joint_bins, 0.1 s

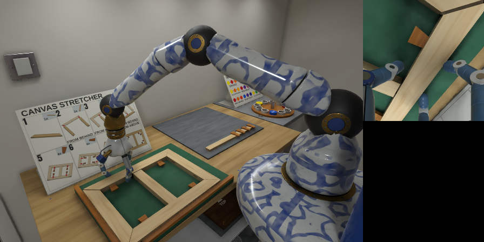R joints -20 61 15 71 -16 50 36, 569 285 838, 1 2 -100, 100 3 1, 72, tips 0 -44 147, 38 22 146, -38 22 146. Torso joints 571. Base. Camera -52 533 1325, 69 -59 -42, -66 -75 -2

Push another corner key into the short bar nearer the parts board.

128 127 128 130 128 127 128 128 128 128 128 128 128 128 128 128 128 128 128 128 128
